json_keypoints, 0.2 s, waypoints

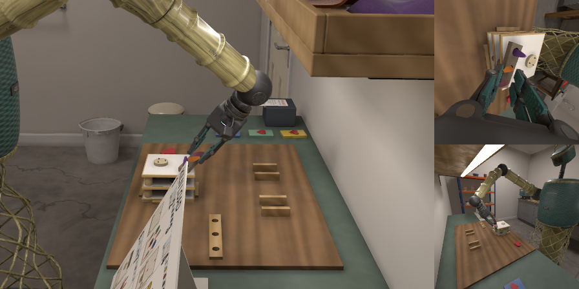R 717 -162 128, -55 22 -80, -75 28 59, 24. Base. Camera 703 -1417 660, 4 92 -38, 100 -4 2
{"arm": {"points": [783.7, -188.1, 224.6, 734.0, -168.4, 114.9, 700.6, -155.8, 141.3]}, "base": [0.0, 0.0, 0.000]}

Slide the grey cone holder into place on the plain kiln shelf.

{"arm": {"points": [781.5, -186.8, 226.4, 733.8, -167.6, 115.7, 699.9, -154.9, 141.5]}, "base": [0.1, 0.0, 0.000]}
